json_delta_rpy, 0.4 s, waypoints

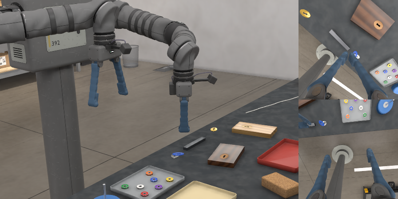R 509 -147 212, 0 0 -100, 16 -99 0, 124. L 624 63 79, -2 0 -100, 68 -74 -2, 4. Camera 1543 -986 591, -69 67 -28, 71 71 -4

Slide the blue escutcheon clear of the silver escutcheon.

{"right": {"position": {"x": -0.1, "y": 0.1, "z": 0.0}, "rotation": {"roll": 0.1, "pitch": 0.0, "yaw": 0.0}}, "left": {"position": {"x": 18.6, "y": -30.9, "z": -38.3}, "rotation": {"roll": -0.5, "pitch": -0.9, "yaw": 5.3}, "grip": 0.06}}
